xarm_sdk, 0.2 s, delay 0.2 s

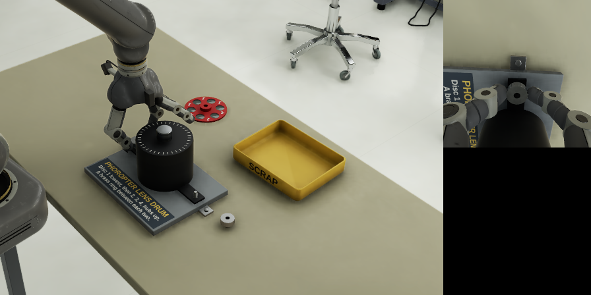R 415 -55 48, 0 -1 -100, 99 -11 0, 25, tips 0 -26 176, 30 124 157, 0 23 179, -30 124 157. Camera -417 -1040 1043, 59 52 -62, 68 -73 3
arm.set_servo_cartesian([415.4, -54.7, 48.0, 179.8, 0.3, 83.6])
arm.set_gripper_position(141)
arm.move_thumb(0.0, -25.6, 176.2)
arm.move_index(30.3, 124.4, 157.1)
arm.move_middle(0.0, 22.9, 178.5)
arm.move_ring(-30.3, 124.4, 156.7)

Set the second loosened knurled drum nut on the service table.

arm.set_servo_cartesian([415.1, -54.0, 52.2, 179.8, 0.3, 83.5])
arm.set_gripper_position(41)
arm.move_thumb(0.0, -13.4, 172.4)
arm.move_index(30.3, 117.4, 163.1)
arm.move_middle(0.0, 4.9, 172.0)
arm.move_ring(-30.3, 117.3, 162.8)
